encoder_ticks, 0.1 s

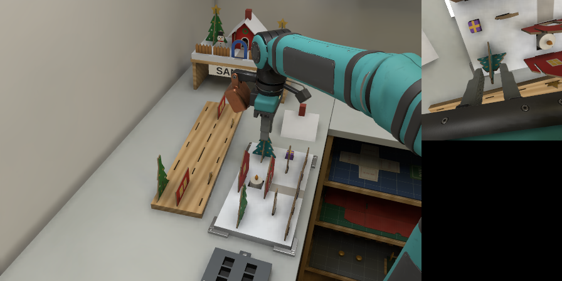R joints 22 -11 115 0 76 -52, 503 -176 918, 0 0 -100, -49 87 0, 26. Camera -29 444 1497, 62 -51 -60, -64 -77 -1
2296,1923,3357,2050,2910,1462,26

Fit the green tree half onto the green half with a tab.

2295,1921,3343,2050,2925,1462,26
